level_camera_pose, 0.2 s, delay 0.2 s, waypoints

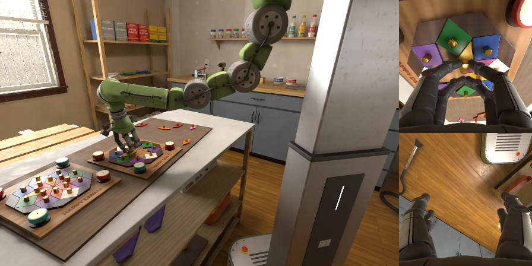R 773 294 1108, 0 100 0, -98 0 -20, 126, tips 18 -74 147, 18 74 147, -18 74 147, -18 -74 147. L -285 392 786, 11 98 17, -83 0 55, 8, tips 19 11 146, 18 -13 146, -18 -4 147, -18 7 147. Base. Camera 442, 1 37 93, 100 -2 0
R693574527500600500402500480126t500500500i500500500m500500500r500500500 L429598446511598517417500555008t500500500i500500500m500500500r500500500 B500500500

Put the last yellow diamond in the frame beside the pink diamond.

L428599446511598517417500555000t500491496i500513495m500514493r500487493
